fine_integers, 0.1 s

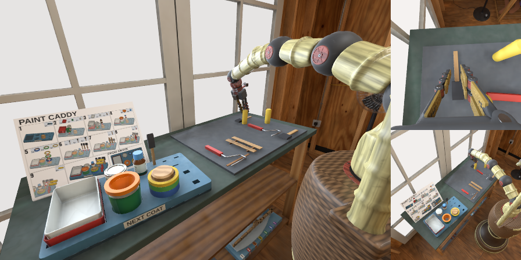R 917 -136 921, 16 -41 -90, -93 -36 0, 27. Base. Camera -153 516 1278, 89 -24 -38, -27 -96 -4
91658,-13583,92090,23374,-16027,5483,2665,0,0,0

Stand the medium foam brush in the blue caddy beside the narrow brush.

91696,-13659,91401,23390,-16034,5544,2666,3,1,1
